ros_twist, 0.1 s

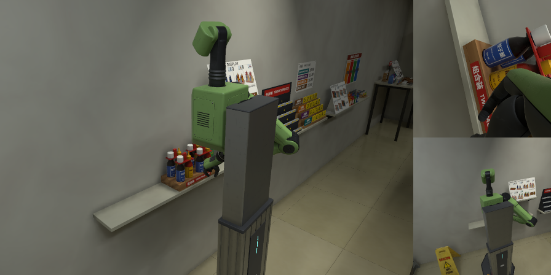R 244 -262 69, 16 -38 -91, 87 49 -5, 11, tips 15 28 125, 15 65 125, 6 44 74, -10 40 66. Base. Camera -579 942 844, 54 -76 -36, -81 -59 2

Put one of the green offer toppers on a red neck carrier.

twist: {linear: {x: 0.000, y: 0.000, z: 0.000}, angular: {x: 0.00, y: 0.00, z: 0.00}}
gripper: {position: 0.011}
thumb: {thumb_x: 0.000, thumb_y: 0.000, thumb_z: 0.000}
index: {index_x: 0.000, index_y: 0.000, index_z: 0.000}
middle: {middle_x: 0.000, middle_y: 0.000, middle_z: 0.000}
ring: {ring_x: 0.000, ring_y: 0.000, ring_z: 0.000}
cmd_vel: {linear: {x: 0.054, y: -0.001}, angular: {z: -0.47}}
